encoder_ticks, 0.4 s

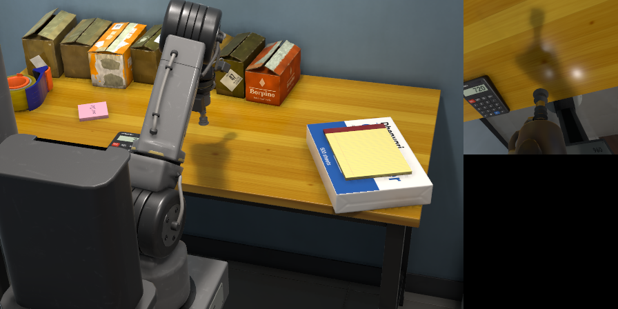R joints 7 39 22 89 -19 53 25, 596 83 99, 4 -1 -100, -6 -100 0, 40. Torso joints 392. Base. Camera -871 -466 1001, 80 26 -54, 30 -95 -3
2127,2496,2304,3055,1835,2654,2334,40,392,0,0,2048

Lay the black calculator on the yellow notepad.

1980,2537,2280,2976,1832,2681,2498,40,392,0,0,2048
